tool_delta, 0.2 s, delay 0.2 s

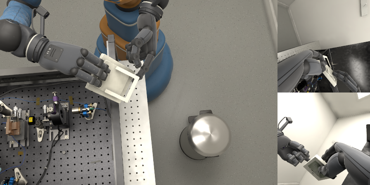R -94 634 237, 66 72 -19, 63 -68 -37, 9, tips 17 31 124, 24 57 125, 6 56 124, -13 56 120. L -44 650 278, -77 -16 -61, -42 -60 69, 0, tips 35 -77 94, 30 -110 121, 6 -40 64, -13 -37 60. Camera 1063, 0 96 28, 100 0 0

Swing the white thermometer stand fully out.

R500500500500500500491t502523492i499486495m500491495r500499500 L519505503500500500500t500500500i500500499m500501501r500501500
